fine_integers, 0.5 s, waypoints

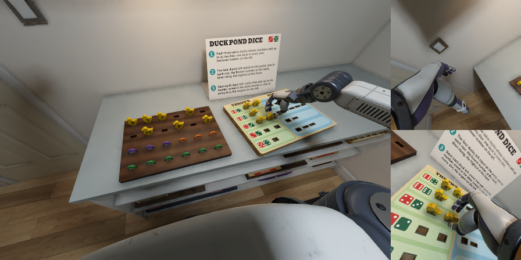R 457 -471 869, 0 0 -100, 100 4 0, 34, tips 16 22 125, 24 71 126, 6 71 125, -10 42 60, -22 41 54. L 607 380 1218, 0 0 -100, -100 0 0, 96, tips 15 12 123, 21 -106 124, 4 -106 125, -13 -107 122, -28 -104 102. Base. Head -15 51. Camera 123 -19 1283, 61 -16 -78, -25 -97 0
45714,-47130,86884,21761,22614,3,3388,1561,2208,12470,2416,7082,12573,649,7111,12548,-978,4153,5950,-2194,4079,5377,60670,38039,121803,22217,-22209,4,9600,1507,1197,12309,2108,-10565,12424,399,-10619,12530,-1253,-10689,12155,-2814,-10438,10221,0,0,0,-2546,8931

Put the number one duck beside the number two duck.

48058,-37700,89947,21859,22527,14,3623,1482,2130,12470,2415,7305,12589,606,7216,12586,-974,4082,6498,-2062,3914,5862,60682,38046,121780,22218,-22209,7,9600,1507,1197,12309,2108,-10566,12424,399,-10619,12530,-1253,-10689,12155,-2814,-10438,10221,-5,-16,0,-2548,8931
